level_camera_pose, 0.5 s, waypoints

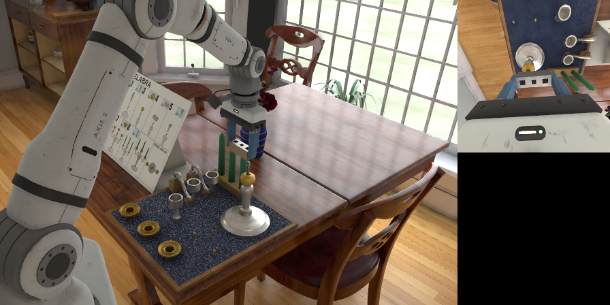R 47 542 983, -1 100 1, -65 -1 76, 67. Base. Camera 787, 1 49 87, 100 -3 0
R512636496499600501435499576067 B500500500

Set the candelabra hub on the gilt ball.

R517635495500600500437500577058
